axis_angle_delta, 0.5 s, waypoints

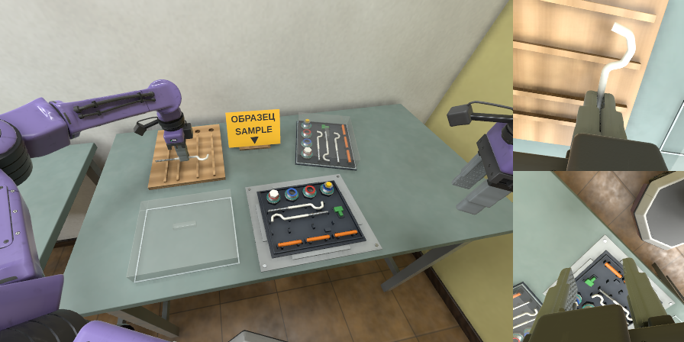R 440 -299 1110, 0 0 -100, -98 20 0, 50. L 580 359 930, 1 0 -100, -92 -38 -1, 6. Base. Camera 127 18 1433, 65 15 -74, 22 -98 0

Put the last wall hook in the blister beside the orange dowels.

right position: 0.0 0.0 0.0
left position: -6.7 -20.8 0.9; rotation: -0.11 0.95 -0.30 0.3; gripper: 0.0
